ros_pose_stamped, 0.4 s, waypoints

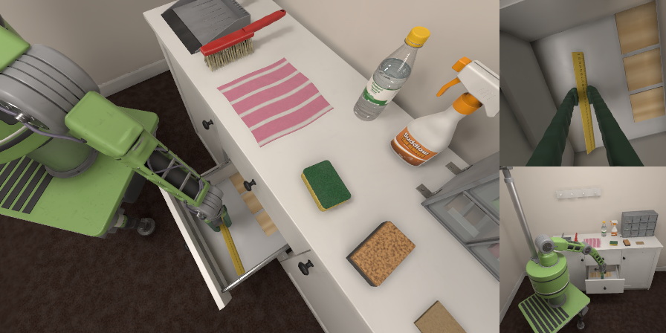R 645 -108 362, 1 -1 -100, 81 59 0, 22. Camera 806 -253 1271, -10 42 -90, 98 21 -1
pose: {position: {x: 0.6454, y: -0.1078, z: 0.3617}, orientation: {x: 0.451, y: 0.892, z: -0.001, w: 0.004}}
gripper: {position: 0.0219}

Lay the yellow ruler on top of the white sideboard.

pose: {position: {x: 0.6413, y: -0.1084, z: 0.3581}, orientation: {x: 0.451, y: 0.893, z: -0.002, w: -0.004}}
gripper: {position: 0.0000}
